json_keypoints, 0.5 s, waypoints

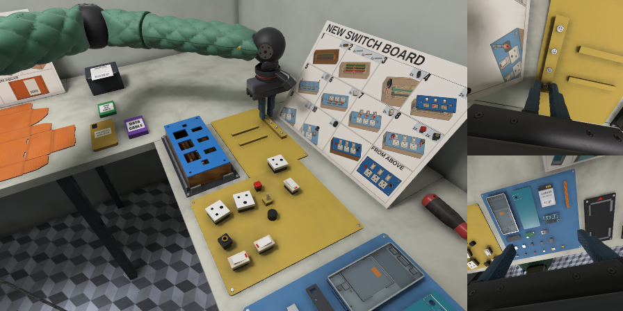R 703 -314 234, 0 0 -100, 0 -100 0, 110. L 825 359 25, 0 0 -100, -100 1 0, 16. Base. Camera 459 -242 489, 28 69 -67, 90 -42 -6
{"right": {"points": [703.3, -314.1, 353.5, 703.1, -249.1, 233.6, 703.0, -379.1, 233.5]}, "left": {"points": [824.9, 358.6, 145.5, 806.6, 358.7, 25.5, 842.8, 358.4, 25.4]}, "base": [0.0, 0.0, 0.000]}

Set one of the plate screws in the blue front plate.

{"right": {"points": [703.2, -314.0, 353.6, 703.0, -249.0, 233.6, 702.9, -379.0, 233.6]}, "left": {"points": [825.0, 358.8, 142.8, 814.7, 358.8, 22.8, 834.8, 358.6, 22.8]}}
